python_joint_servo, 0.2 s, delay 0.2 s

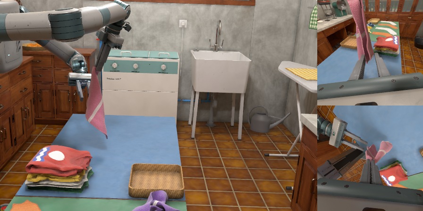R joints 96 27 -86 98 -63 98 -150, 515 -76 1161, -36 8 -93, 64 -71 -30, 3. L joints 36 47 -69 135 -141 32 19, 446 -11 1004, 31 -87 -39, -92 -37 10, 32. Torso joints 810. Base. Camera 774 -1605 1476, 0 96 -30, 100 1 3
right.servo_j([1.672, 0.468, -1.505, 1.708, -1.094, 1.702, -2.615])
right.gripper.move(0.003)
left.servo_j([0.632, 0.827, -1.198, 2.348, -2.467, 0.559, 0.334])
left.gripper.move(0.032)
torso.move(0.810)
base.move(0.000, 0.000, 0.000)

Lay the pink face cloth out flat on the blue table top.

right.servo_j([1.672, 0.468, -1.505, 1.708, -1.094, 1.703, -2.617])
right.gripper.move(0.000)
left.servo_j([0.614, 0.756, -1.194, 2.313, -2.502, 0.594, 0.337])
